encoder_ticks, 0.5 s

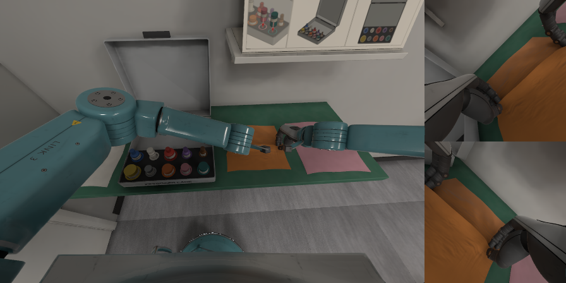R joints 103 63 -121 121 -146 52 -98, 500 -276 14, 0 0 -100, 100 3 0, 4, tips 16 38 121, 20 52 123, 5 62 123. L joints 92 -2 -106 91 43 -83 105, 493 -76 13, 0 0 -100, -100 -4 0, 0, tips 17 -45 120, 21 -60 123, 4 -54 123. Torso joints 225. Base. Camera 175 0 489, 59 0 -81, 0 -100 0
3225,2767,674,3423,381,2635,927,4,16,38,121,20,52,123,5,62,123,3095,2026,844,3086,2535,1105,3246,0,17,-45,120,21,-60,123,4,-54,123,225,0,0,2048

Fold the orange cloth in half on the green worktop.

3223,2766,672,3420,382,2632,925,0,18,52,117,20,39,120,4,55,123,3093,2026,843,3081,2534,1108,3244,0,17,-54,117,20,-53,122,5,-46,122,225,0,0,2048
